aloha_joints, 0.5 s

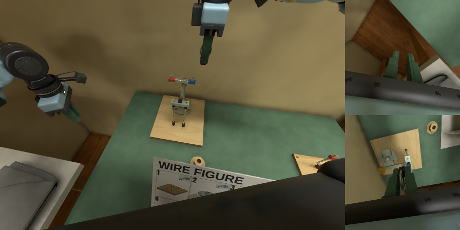R joints 142 31 -90 87 -71 103 -12, 530 -161 346, 0 0 -100, -94 35 0, 11. L joints 125 49 -96 97 93 -88 -33, 538 281 161, -1 0 -100, -99 -17 1, 17. Torso joints 366. Base. Head -10 52. Camera 202 -13 529, 61 -11 -79, -17 -98 0
[2.178, 0.860, -1.675, 1.688, 1.627, -1.535, -0.579, 0.15, 2.480, 0.545, -1.566, 1.524, -1.244, 1.792, -0.201, 0.10, 0.366, 0.000, 0.000, 0.000, -0.174, 0.907]

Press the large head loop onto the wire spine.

[2.178, 0.862, -1.675, 1.688, 1.627, -1.535, -0.580, 0.15, 2.424, 0.437, -1.575, 1.506, -1.279, 1.724, -0.127, 0.00, 0.366, 0.000, 0.000, 0.000, -0.174, 0.907]
